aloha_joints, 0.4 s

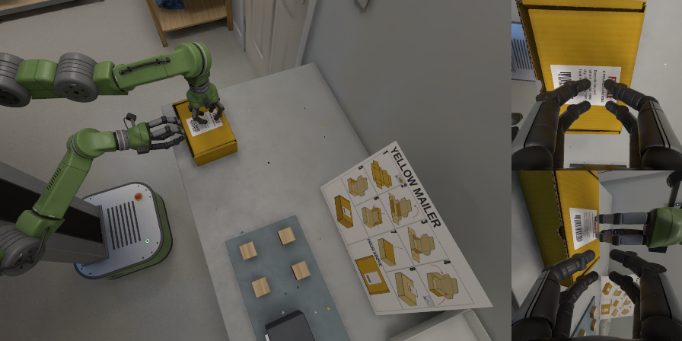R joints -45 -40 56 88 -32 -62 69, 512 13 135, 92 7 -37, 37 3 93, 19, tips 18 -9 147, 18 26 147, -18 26 147, -18 -5 148. L joints -14 27 49 29 47 -130 -115, 623 66 109, 1 0 -100, 100 7 1, 17, tips 18 17 147, 18 -16 147, -18 -17 147, -18 22 148. Torso joints 690. Base. Camera 586 -469 885, 15 34 -93, 94 -34 3
[-0.240, 0.467, 0.858, 0.499, 0.824, -2.277, -2.002, 0.14, 0.018, 0.017, 0.147, 0.018, -0.016, 0.147, -0.018, -0.017, 0.147, -0.018, 0.022, 0.148, -0.777, -0.705, 0.976, 1.529, -0.565, -1.075, 1.200, 0.15, 0.018, -0.009, 0.147, 0.018, 0.026, 0.147, -0.018, 0.026, 0.147, -0.018, -0.005, 0.148, 0.690, 0.000, 0.000, 0.000]

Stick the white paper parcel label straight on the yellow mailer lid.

[-0.247, 0.390, 0.877, 0.536, 0.812, -2.257, -2.008, 0.13, 0.018, 0.017, 0.146, 0.018, -0.016, 0.147, -0.018, -0.016, 0.147, -0.018, 0.016, 0.146, -0.752, -0.723, 0.975, 1.544, -0.558, -1.050, 1.178, 0.15, 0.018, -0.010, 0.147, 0.018, 0.026, 0.146, -0.018, 0.026, 0.147, -0.018, -0.005, 0.148, 0.691, 0.000, 0.000, 0.000]
